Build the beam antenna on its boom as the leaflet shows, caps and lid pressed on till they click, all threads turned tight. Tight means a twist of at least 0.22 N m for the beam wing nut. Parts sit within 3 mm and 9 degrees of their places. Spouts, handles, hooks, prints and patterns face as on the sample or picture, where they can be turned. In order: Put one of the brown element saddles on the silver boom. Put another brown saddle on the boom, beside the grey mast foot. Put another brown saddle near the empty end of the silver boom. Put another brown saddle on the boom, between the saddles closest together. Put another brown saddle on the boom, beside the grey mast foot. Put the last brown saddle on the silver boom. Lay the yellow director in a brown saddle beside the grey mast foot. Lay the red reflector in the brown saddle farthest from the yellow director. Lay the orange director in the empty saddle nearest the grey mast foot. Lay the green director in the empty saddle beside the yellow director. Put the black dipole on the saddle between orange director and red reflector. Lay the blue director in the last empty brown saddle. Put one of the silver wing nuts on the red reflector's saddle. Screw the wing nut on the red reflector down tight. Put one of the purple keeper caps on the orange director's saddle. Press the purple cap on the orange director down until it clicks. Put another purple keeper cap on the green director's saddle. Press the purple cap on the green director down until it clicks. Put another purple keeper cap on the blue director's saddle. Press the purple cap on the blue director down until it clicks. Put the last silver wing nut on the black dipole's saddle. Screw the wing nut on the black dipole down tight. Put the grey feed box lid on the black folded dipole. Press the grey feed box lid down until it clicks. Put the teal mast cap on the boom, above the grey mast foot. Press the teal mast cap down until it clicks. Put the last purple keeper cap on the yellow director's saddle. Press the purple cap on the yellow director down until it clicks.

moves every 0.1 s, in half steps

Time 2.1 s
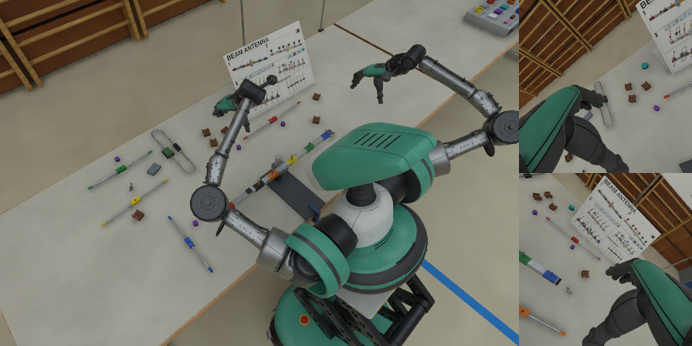C554 R591712493500600501431499572096t515488623i521606624m504606625r487607622l472604602e670685422 L475711460499600500570501428096t515512623i521394624m504394625r487393622l472396602e462697369

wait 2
Li501500500r500511501l500502501
Li502500500m501500500r500542494l502524507
Li502500500m502500500r502563467l506554496
Lr503551448l507561468
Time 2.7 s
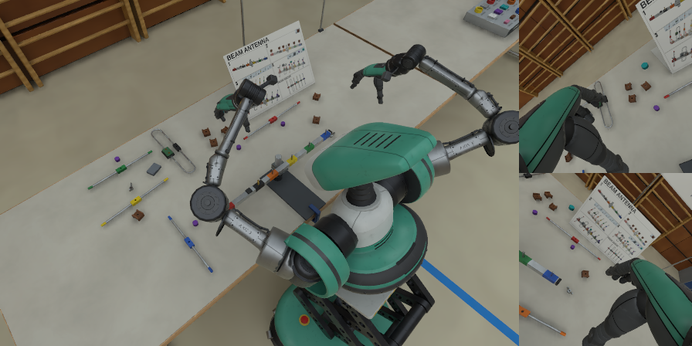C554 R591712493500600501431499572096t515488623i521606624m504606625r487607622l472604602e670685422 L475711460499600500570501428096t515512623i523395624m505394625r488437613l474423609e462697369

Ll504537454
Ll502511463
Ll500500484
Lr500499495l501500495
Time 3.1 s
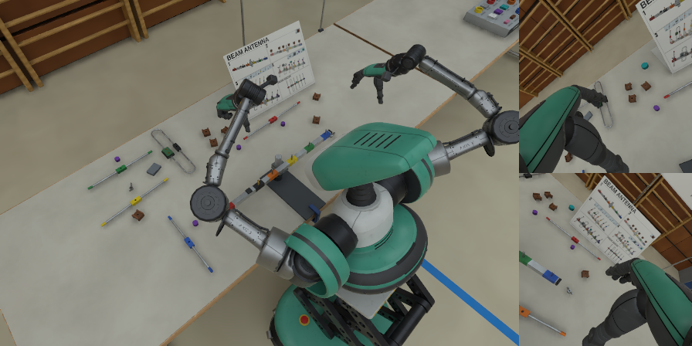C554 R591712493500600501431499572096t515488623i521606624m504606625r487607622l472604602e670685422 L475711460499600500570501428096t515512623i523394624m506394625r490461571l479461562e462697369

Ll500500498
Ri501500500r500489501l500498501
Ri502500500m501500500r500458494l502476507
Ri502500500m502500500r502437467l506446496
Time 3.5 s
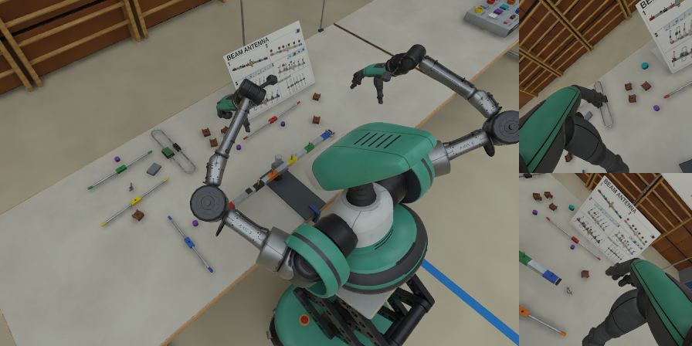C554 R591712493500600501431499572096t515488623i522605624m504606625r487590622l472598605e670685422 L475711460499600500570501428096t515512623i523394624m506394625r490460566l479461560e462697369

Rm502500500r503449447l507439468
Rr502477457l505461455
Rl501489465
Rr500500496l500500486
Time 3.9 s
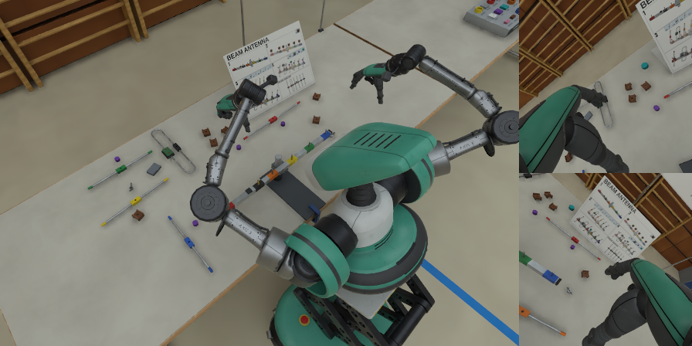C554 R591712493500600501431499572096t515488623i523606624m506606625r490540571l479538566e670685422 L475711460499600500570501428096t515512623i523394624m506394625r490460566l479461560e462697369

Rr500500498
R500500502r500500498l501500498
R503500508500500502500r500500498e503510508
R503504518499502508500r500500498l501500498e506524520
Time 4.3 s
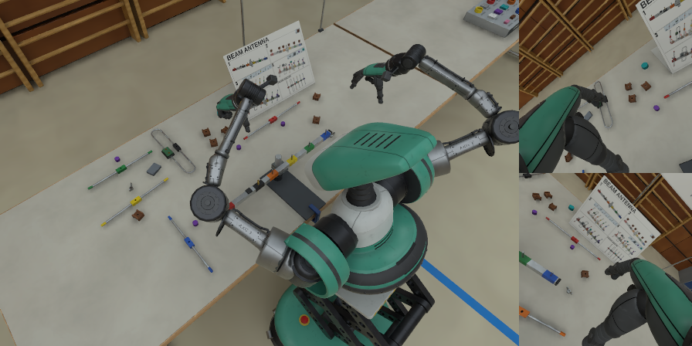C554 R591712494499600501431499572096t515488623i523606624m506606625r490540569l479538562e670686423 L475711460499600500570501428096t515512623i523394624m506394625r490460566l479461560e462698369

R502508532497504512500r500500498e509538533
R502514546495504514500l500500499e506548548
R496522554495502514500e501558560
R485528561493502515500r500501499l500501499e494566573
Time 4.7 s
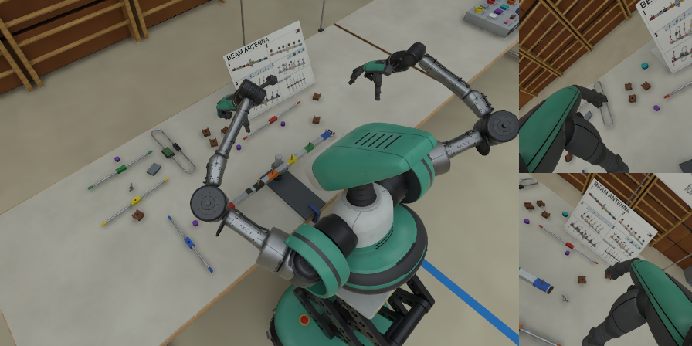C554 R590715503489599497433495574096t515488623i523606624m506606625r490539567l479538561e671696432 L475711460499600500570501428096t515512623i523394624m506394625r490460566l479461560e462698369

R469534567493502513500e482568584
R455540568493500509500e469560589
R439540565494498502500e453548592
R424536560498498498500e443540591
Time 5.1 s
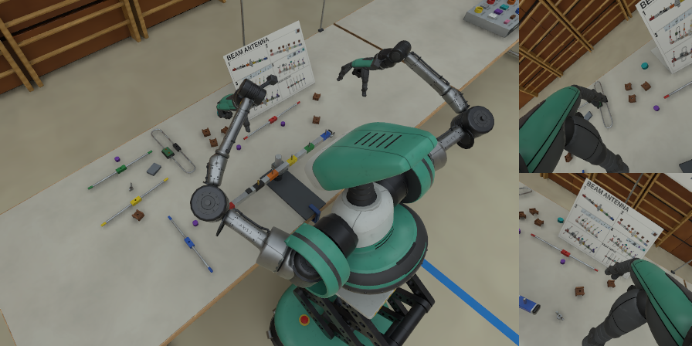C554 R581723517483598491433495574096t515488623i523606624m506606625r490540566l479539560e664709451 L475711461499600500570501428096t515512623i523394624m506394625r490460566l479461560e462698369

R416530555502496494500e436526585
R413520545505496490500
R417514536507498485500
R426508530509498485500e432492553 Le498500500
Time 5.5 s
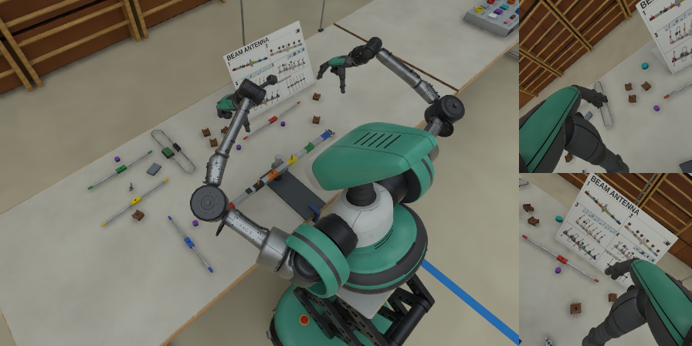C554 R563729527490599492431499572096t515488623i523606624m506606625r490540566l479539560e649713468 L475711461499600500570501428096t515512623i523394624m506394625r490460566l479461560e462697369

R436500525511498487500e445482540
R451492520511500489500e454482530
R467494511507500491500e469488518
R483494507506500496500
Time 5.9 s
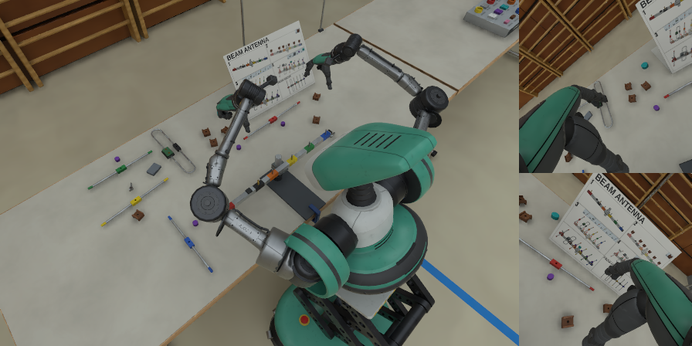C554 R552728532499600498430501572096t515488623i523606624m506606625r490540566l479539560e639710475 L475712460499600500570500428096t515512623i523394624m506394625r490460566l479461560e462698369

R494496502
L502498498
hold
hold
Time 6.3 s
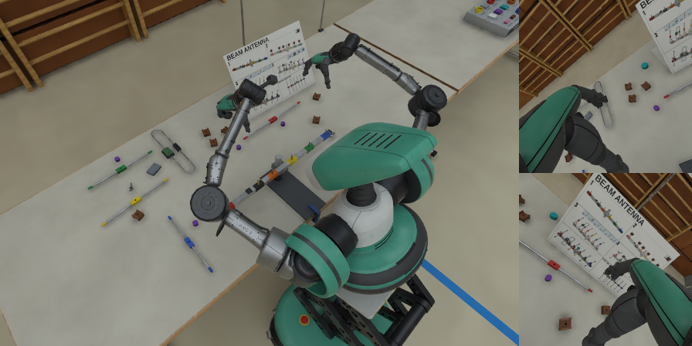C554 R551728532500600500430500572096t515488623i523606624m506606625r490540566l479539560e638709475 L475711460499600500570501428096t515512623i523394624m506394625r490460566l479461560e462698369

L490506495t500497501i501506501m500503500
L477514488500498500500t500492501i501511501m500508500
L454526475500494500500t500488501i500514501m500512500
L435536465500492500500t500488500i500512500m500512500
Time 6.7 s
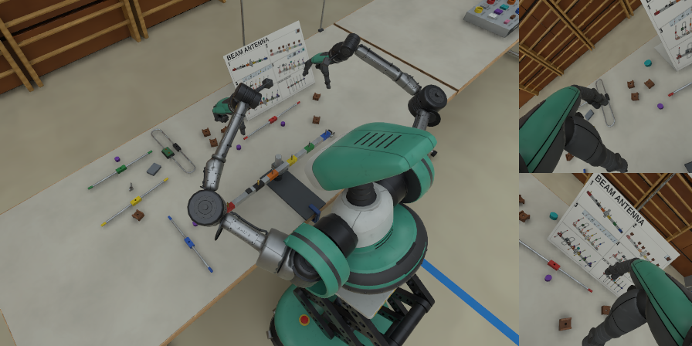C554 R551728532500600500430500572096t515488623i523606624m506606625r490540566l479539560e638709475 L470714458499600500571501430086t515504624i524406626m506401625r490460566l479461560e460700366

L423544458500492500500t500489500i500511500m500512500
L416546454500492500500t500488500i500511500m500512500e471528436
L414548452500490500500t500486500i500510500m500512500e475524436
L414548454500490500500t500495500i500505500m500506500e481524439
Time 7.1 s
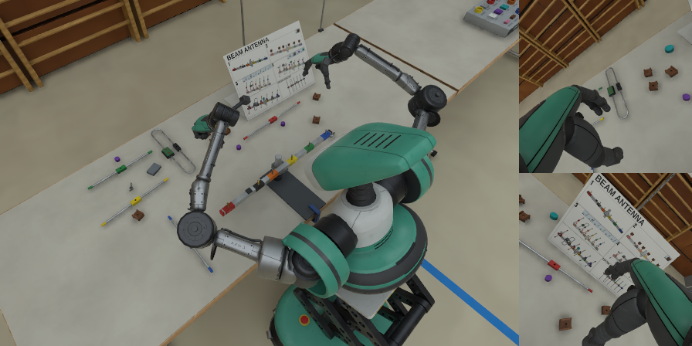C554 R551728532500600500430500572096t515488623i523606624m506606625r490540566l479539560e638709475 L452724448500600500576501434056t515489624i524420626m506417625r490460566l479461560e454706353

L416548454500492500500t500496500i500503500m500505500
L416548454500492500500t500501500i500501500m501500500
L416552454500490500500t500492499i500505499m500504499r500500499l500500499
L414548454500490500500t500499500i500501500m500502500l501500500
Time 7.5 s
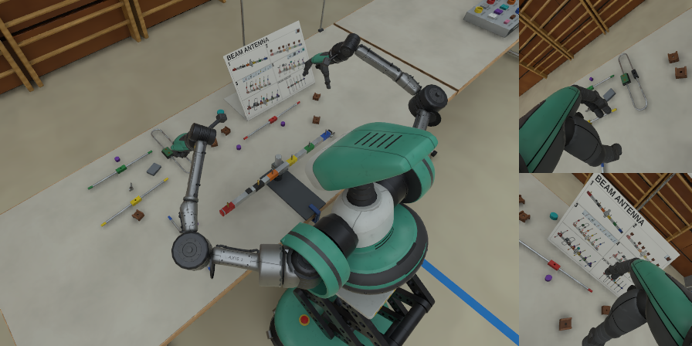C554 R551728532500600500430500572096t515488623i523606624m506606625r490540566l479539560e638709475 L434735439500600500580500440049t515486624i524423625m506421625r490460566l479461559e451712341

L414546454500490500500t500495500i500502500m500503500
L414546454500490500500t500501500i500498500m500500501
L414548454500490500500e499512464
L414550454500492502500
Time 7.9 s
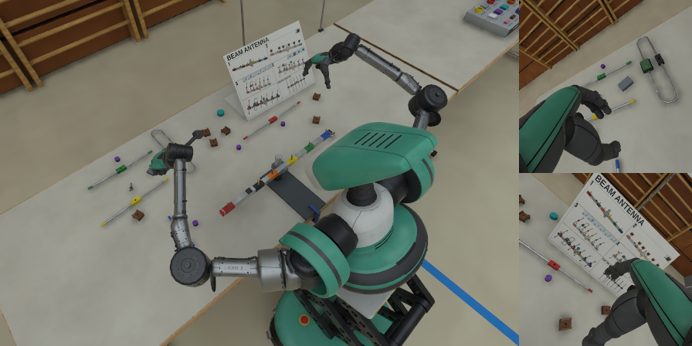C554 R551728532500600500430500572096t515488623i523606624m506606625r490540566l479539560e638709475 L415746429501600500584500445045t515483624i524423625m506422626r490460566l479461559e451716333

L414548454500490502500
L416548454500490500500
L416546454500490500500
L416546456500492502500
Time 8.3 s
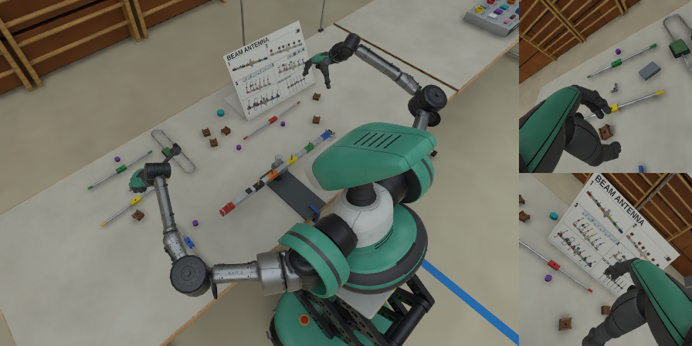C554 R551728532500600500430500572096t515488623i523606624m506606625r490540566l479539560e638709475 L397756419501600500587499451046t515484624i524423625m506422626r490460566l479461559e451720329

L423546460500492502500
L433546465500492502500e500508502
L458538477
L483530489
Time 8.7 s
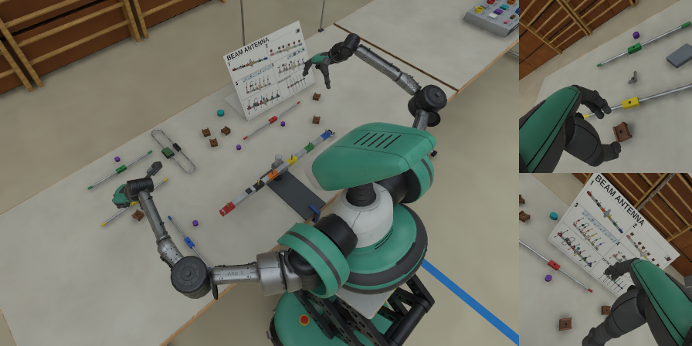C554 R551728532500600500430500572096t515488623i523606624m506606625r490540566l479539560e638709475 L383766412500600500590500456046t515484624i524423625m506422626r490460566l479461560e451722329

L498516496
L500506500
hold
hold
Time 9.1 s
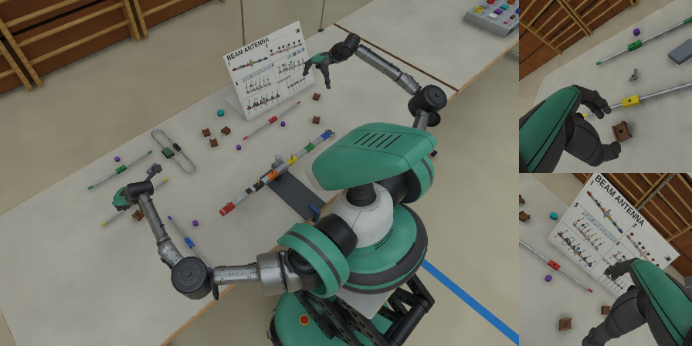C554 R551728532500600500430500572096t515488623i523606624m506606625r490540566l479539560e638709475 L382768412500600500590500456046t515484624i524423625m506422626r490460566l479461560e451723329

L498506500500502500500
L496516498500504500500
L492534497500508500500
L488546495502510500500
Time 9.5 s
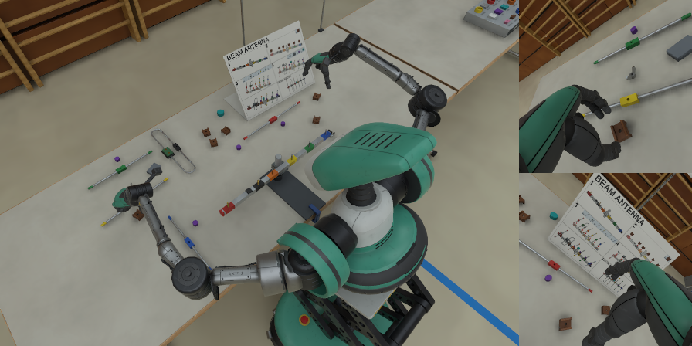C554 R551728532500600500430500572096t515488623i523606624m506606625r490540566l479539560e638709475 L381772411500600500588500453046t515484624i524423625m506422626r490460566l479461560e451724329

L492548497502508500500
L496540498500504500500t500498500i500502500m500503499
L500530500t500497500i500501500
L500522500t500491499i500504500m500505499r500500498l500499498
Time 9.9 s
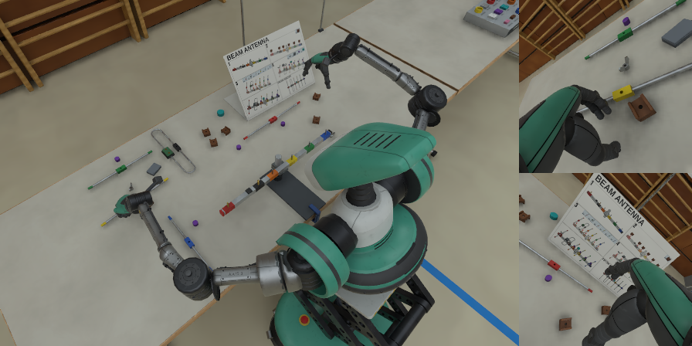C554 R551728532500600500430500572096t515488623i523606624m506606625r490540566l479539560e638709475 L380781411500600500586500449043t515482624i524424625m506424625r490460566l479461560e452727330

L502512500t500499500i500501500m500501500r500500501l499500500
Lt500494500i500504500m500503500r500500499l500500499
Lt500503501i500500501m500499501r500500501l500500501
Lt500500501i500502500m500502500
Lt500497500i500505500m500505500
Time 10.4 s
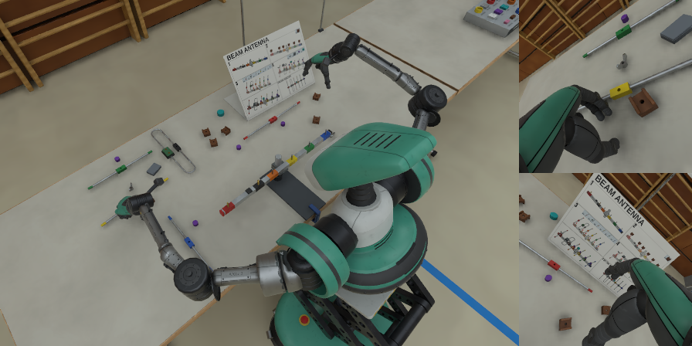C554 R551728532500600500430500572096t515488623i523606624m506606625r490540566l479539560e638709475 L380783411500600500586500449037t515479624i524427626m506427625r490460566l479461559e452728330

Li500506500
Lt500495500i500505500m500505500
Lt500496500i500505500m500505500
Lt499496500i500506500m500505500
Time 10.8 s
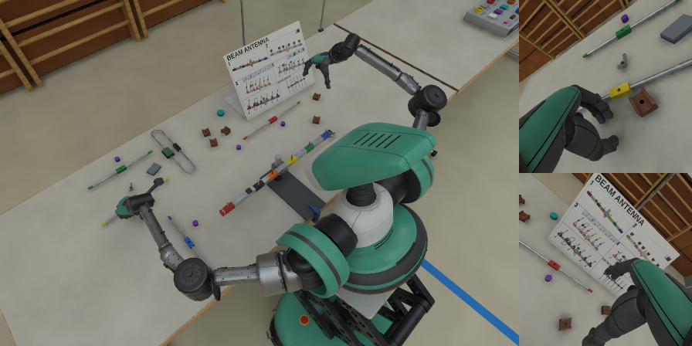C554 R551728532500600500430500572096t515488623i523606624m506606625r490540566l479539560e638709475 L380783411500600500586500449025t516474624i524433625m506434625r490460566l479461559e452728330

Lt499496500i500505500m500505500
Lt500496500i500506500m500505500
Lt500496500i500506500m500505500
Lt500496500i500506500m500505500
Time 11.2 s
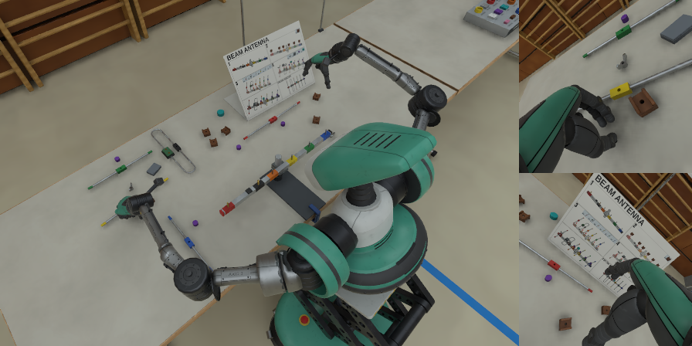C554 R551728532500600500430500572096t515488623i523606624m506606625r490540566l479539560e638709475 L380783411500600500586500449014t515469624i524441626m506440625r490460566l479461559e452728330

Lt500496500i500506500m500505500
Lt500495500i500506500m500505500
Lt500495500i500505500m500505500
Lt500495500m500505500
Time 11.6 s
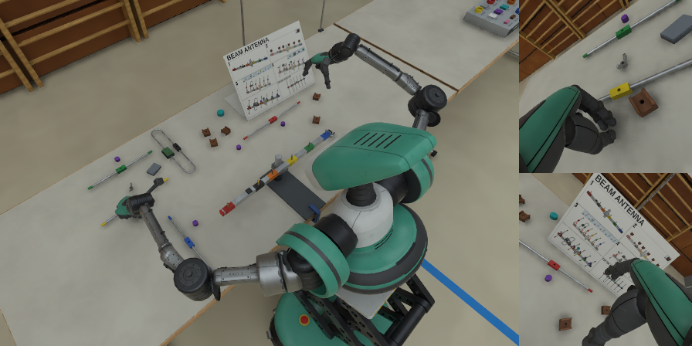C554 R551728532500600500430500572096t515488623i523606624m506606625r490540566l479539560e638709475 L380783411500600500586500449002t515464624i524448626m506446625r490460566l479461559e452728330

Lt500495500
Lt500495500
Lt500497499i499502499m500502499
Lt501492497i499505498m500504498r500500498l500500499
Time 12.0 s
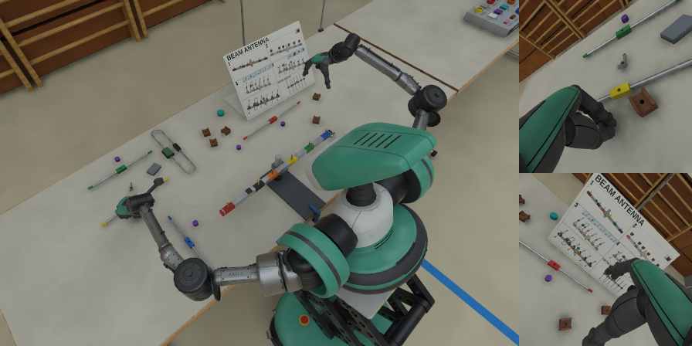C554 R551728532500600500430500572096t515488623i523606624m506606625r490540566l479539560e638709475 L380783411500600500586500449000t515459624i524449626m506449625r490460566l479461559e452728330

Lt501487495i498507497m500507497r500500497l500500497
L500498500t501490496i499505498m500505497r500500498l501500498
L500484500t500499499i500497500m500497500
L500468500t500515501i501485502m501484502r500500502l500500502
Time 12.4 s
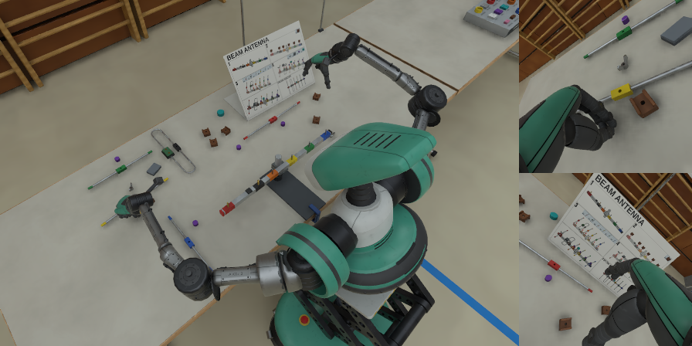C554 R551728532500600500430500572096t515488623i523606624m506606625r490540566l479539560e638709475 L380781411500600500586500449000t515458624i524448625m507449625r490460564l479461557e452728330

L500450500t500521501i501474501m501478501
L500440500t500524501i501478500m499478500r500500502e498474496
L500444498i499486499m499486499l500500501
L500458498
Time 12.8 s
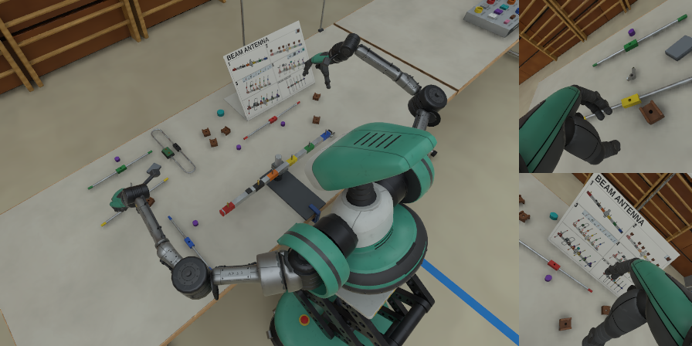C554 R551728532500600500430500572096t515488623i523606624m506606625r490540566l479539560e638709475 L380770411500600500586500449043t515482625i524424626m506424625r490460566l478461559e451723329

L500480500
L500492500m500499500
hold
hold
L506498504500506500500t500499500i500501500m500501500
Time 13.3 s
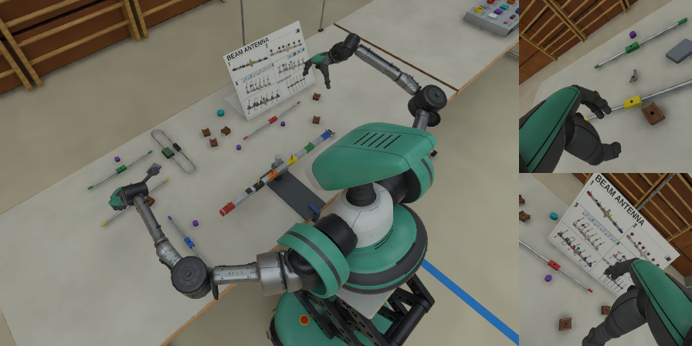C554 R551728532500600500430500572096t515488623i523606624m506606625r490540566l479539560e638709475 L380768411500600500586500449046t515484625i524423626m506423625r490460566l478461559e451723329

L513498509500514500500
L525496516500528500500
L538492521500538500500
L548490526502548500500
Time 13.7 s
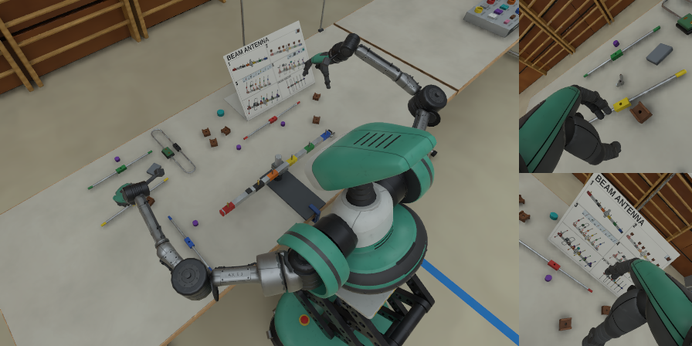C554 R551728532500600500430500572096t515488623i523606624m506606625r490540566l479539560e638709475 L385767414500600500575500434045t515483625i524424626m506424625r490460566l478461559e451723328

L555492532502556500500
L557492534500558500500
L557490534500558500500
L557490534500558500500
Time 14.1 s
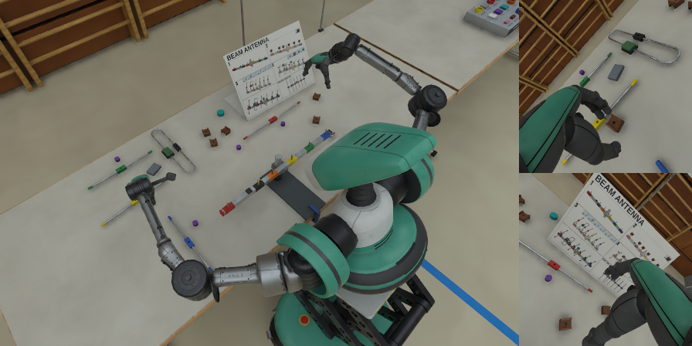C554 R551728532500600500430500572096t515488623i523606624m506606625r490540566l479539560e638709475 L397765421499600500542500409045t515483625i524424626m506424625r490460566l478461559e451724328

L557490532500558498500e500500522
L557490532500558498500e498498530
L557490534500560500500e501502536
L557492534500558500500e501504542
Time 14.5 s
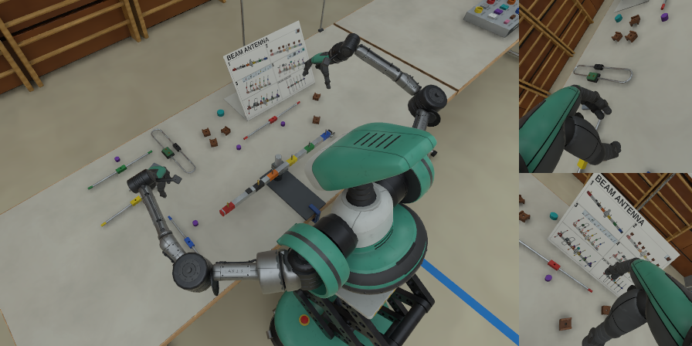C554 R551728532500600500430500572096t515488623i523606624m506606625r490540566l479539560e638709475 L409763428500600500499500400045t515483625i524424626m506424625r490460566l478461559e451725334

L555490532500558500500e504502546
L550490530502552500500e504500548
L544492525502544500500e503498542
L531496518500532500500
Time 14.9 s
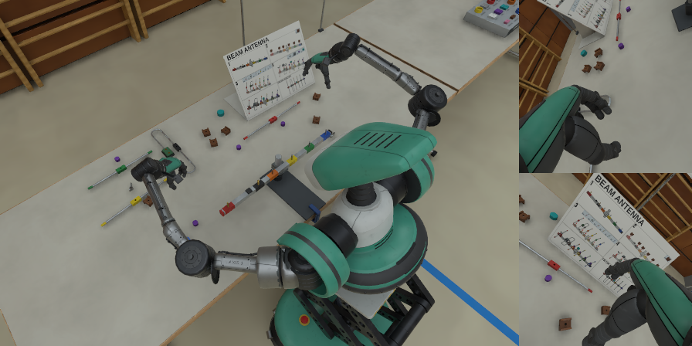C554 R551728532500600500430500572096t515488623i523606624m506606625r490540566l479539560e638709475 L420762435500600501461500408045t515483625i524424626m506424625r490460566l478461559e452725344

L517498511498520500500
L508496505
L504498500500502500500
hold
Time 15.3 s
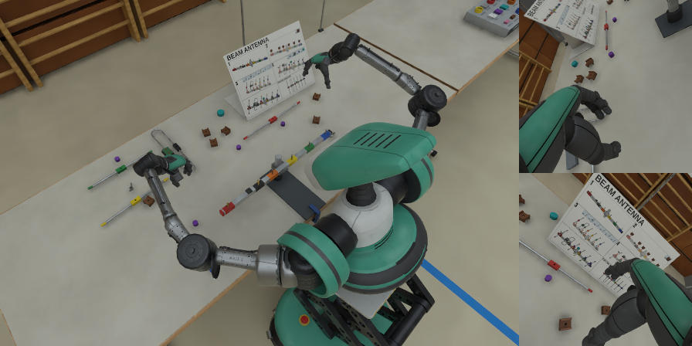C554 R551728532500600500430500572096t515488623i523606624m506606625r490540566l479539560e638709475 L423761436500600500453500412045t515483625i524424626m506424625r490460566l478461559e452724347

hold
B500501500
B503508499
B508520496
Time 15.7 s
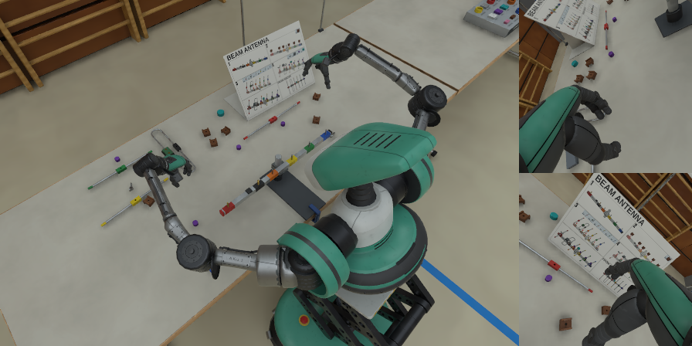C554 R551728532499600500430500572096t515488623i523606624m506606625r490540566l479539560e637709475 L422761436499600500453499412045t515483625i524424626m506424625r490460566l478461559e451724346

B513534494
B516546492
L492504497 B519553491
B520555491
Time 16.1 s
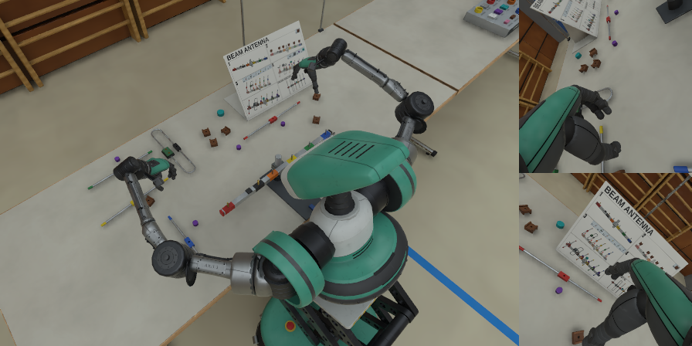C554 R537728524500600500432500573096t515488623i523606624m506606625r490540566l479539560e622709466 L406762432500600500451500413045t515483625i524424626m506424625r490460566l478461559e433724341

B519552492
B516544492
B512533494
R506500502500500500500 L506496502500500500500 B507520496
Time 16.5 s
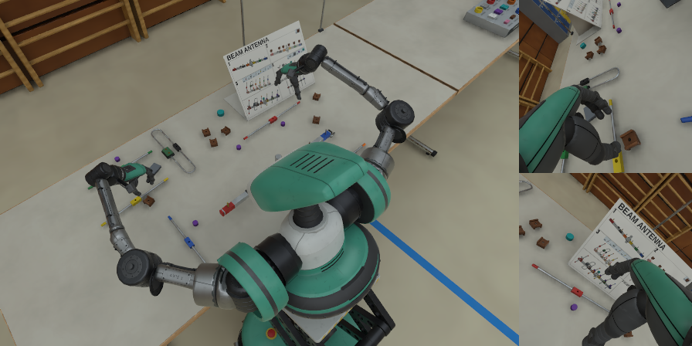C554 R521728517500600500434500575096t515488623i523606624m506606625r490540566l479539560e606709456 L388762427500600500449500414045t515483625i524424626m506424625r490460566l478461559e414724336

hold
hold
hold
hold
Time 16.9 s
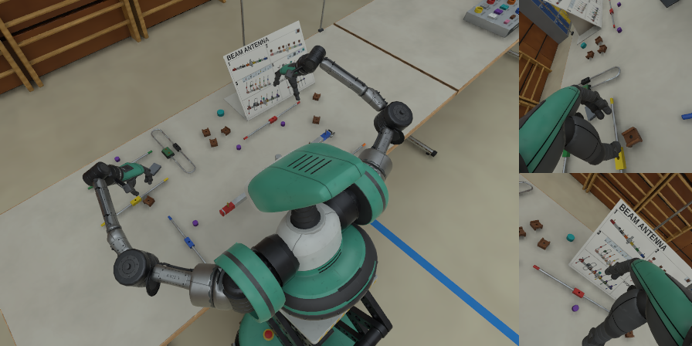C554 R521728517500600500434500575096t515488623i523606624m506606625r490540566l479539560e604709456 L388761427500600500449500414045t515483625i524424626m506424625r490460566l478461559e413724336

hold
hold
hold
hold
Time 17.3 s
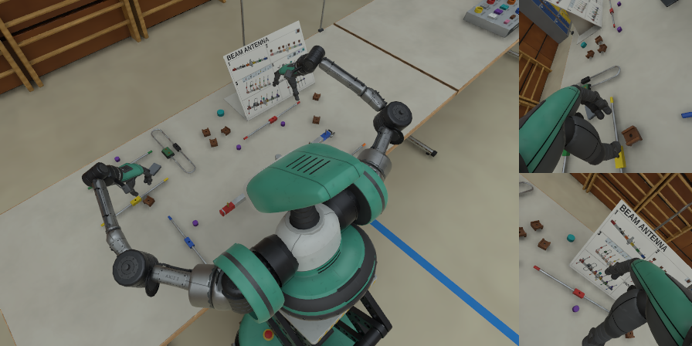C554 R520728516500600500434500575096t515488623i523606624m506606625r490540566l479539560e604709455 L387762427500600500449500414045t515483625i524424626m506424625r490460566l478461559e412724336

hold
hold
L500508498
L502518496
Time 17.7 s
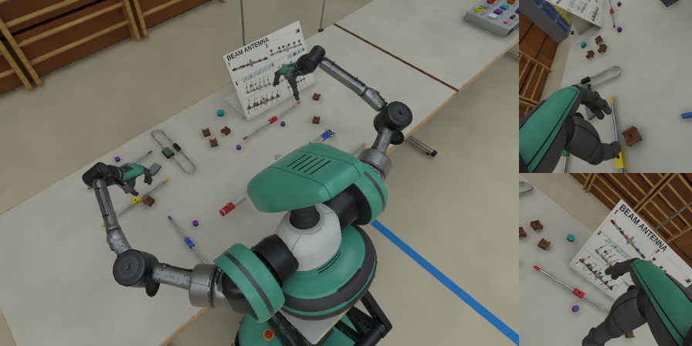C554 R520728516500600500434500575096t515488623i523606624m506606625r490540566l479539560e604709455 L387762427500600500449500414045t515483625i524424626m506424625r490460566l478461559e412725336

L502522496500498500500
L502522496
hold
hold
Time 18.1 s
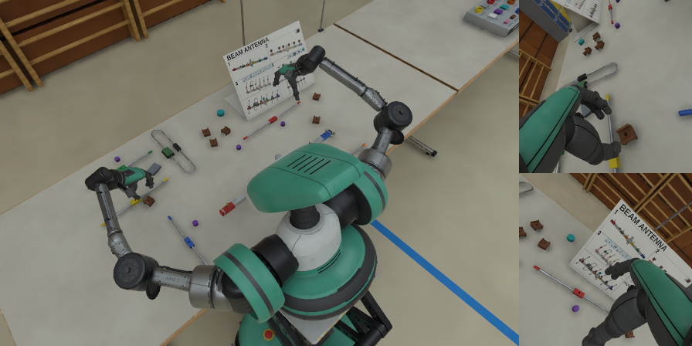C554 R520728516500600500434500575096t515488623i523606624m506606625r490540566l479539560e604709455 L388766426500600500449500414045t515483625i524424626m506424625r490460566l478461559e412727335

hold
hold
L500510500
L500522500
L500538500
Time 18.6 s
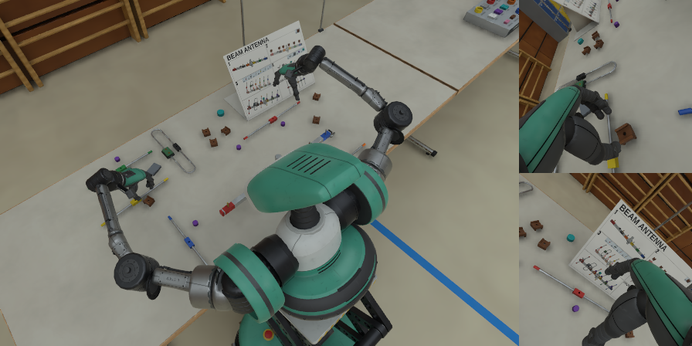C554 R520728516500600500434500575096t515488623i523606624m506606625r490540566l479539560e604709455 L388769426500600500449500414045t515483625i524424626m506424625r490460566l478461559e413728335

L500548500
L500550500
L500542500t500497500i500503500m500502500
L500530500t500495499i500503499
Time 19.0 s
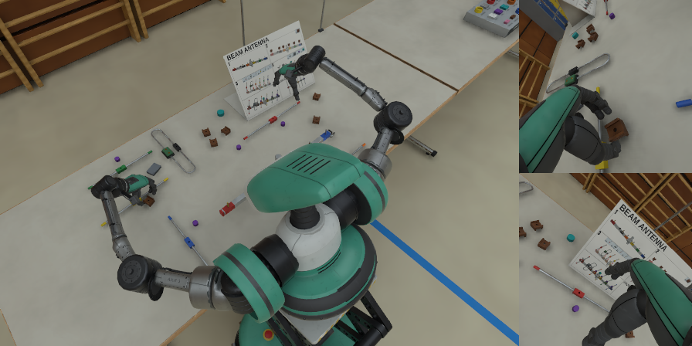C554 R520728516500600500434500575096t515488623i523606624m506606625r490540566l479539560e604709455 L388779427500600500449500414044t515483625i524424626m506424625r490460566l478461559e414732335

L500520500t500498500i500502500
L500510500t500496499i500503499m500502499
Lt499500500i500499500m500501500
Li500499500
Lt500497501i500504501m500504501
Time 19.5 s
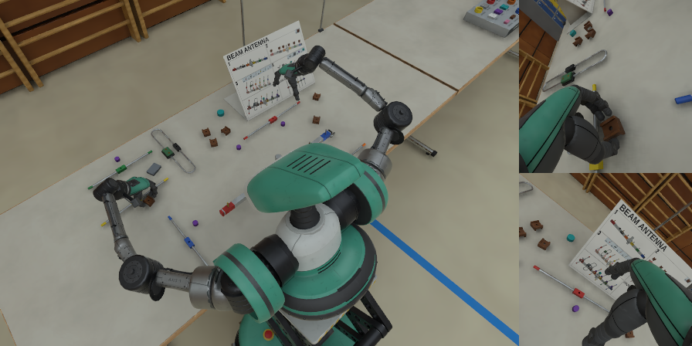C554 R520728516500600500434500575096t515488623i523606624m506606625r490540566l479539560e604709455 L388781427500600500449500414038t515479624i524426625m506427625r490460566l478461559e414733335

Lt500496500i500504500
Lt500495500i500505500m500505500
Lt500495500i500506500m500506500
Lt500496500i500505500m500506500
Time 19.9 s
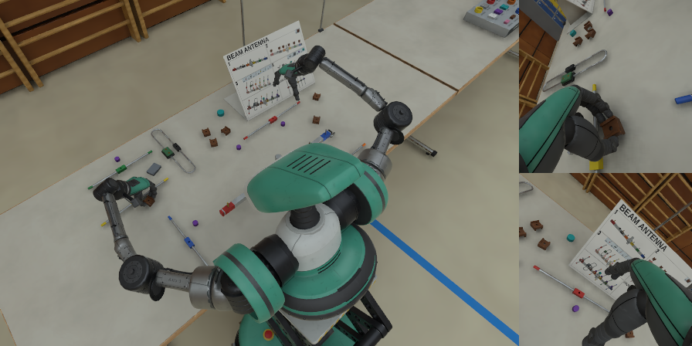C554 R520728516500600500434500575096t515488623i523606624m506606625r490540566l479539560e604709455 L388781427500600500449500414028t515475624i524432626m506432626r490460566l478461559e414733335

Lt500500499i500501500m500501500
Lt501493498i499502499m500502498r500500499
Lt501485496i499505498m500505497r500500497l501500497
Lt502481496i499508498m499508497
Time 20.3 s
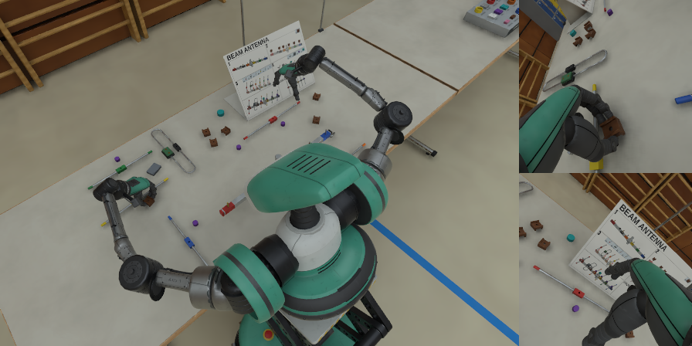C554 R520728516500600500434500575096t515488623i523606624m506606625r490540566l479539560e604709455 L388781427500600500449500414026t515474624i523433625m507433625r490460565l479461559e414733335

Lt501483496i499508498r500500497
Li499509498r500500497l501500498
Ll500500498
Lr500500497l500500498
Ll500500498
Lr499500497l500499498
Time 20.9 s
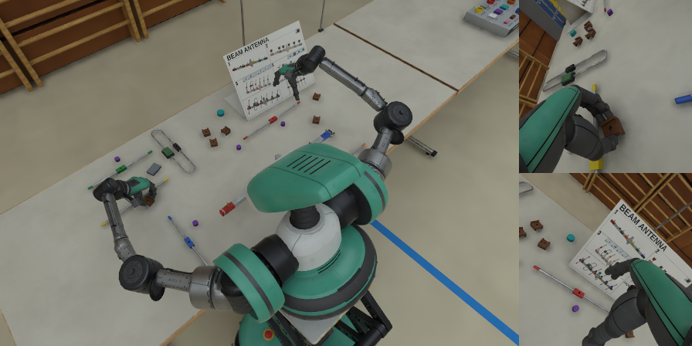C554 R520728516500600500434500575096t515488623i523606624m506606625r490540566l479539560e604709455 L388781427500600500449500414025t515473624i523433626m506433625r491460560l479461554e414733335

L500492500500502500500
L502480500
L514464497r500499499l500499498
L535450489500504500500e490480469
